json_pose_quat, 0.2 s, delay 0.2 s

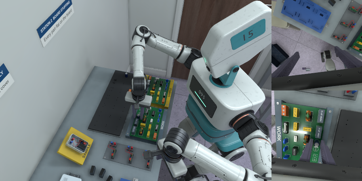R 407 -136 32, 0 0 -100, 82 -58 0, 27. L 436 251 190, 0 0 -100, 0 -100 0, 128. Base. Camera 659 508 1040, -23 -62 -75, -94 34 0
{"right": {"position": [0.407, -0.136, 0.032], "rotation": [0.002, -0.888, -0.459, -0.001], "gripper": 0.027}, "left": {"position": [0.436, 0.251, 0.190], "rotation": [0.000, 1.000, 0.001, 0.000], "gripper": 0.128}, "base": [0.000, 0.000, 0.000]}

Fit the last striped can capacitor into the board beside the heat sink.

{"right": {"position": [0.407, -0.136, 0.040], "gripper": 0.024}}
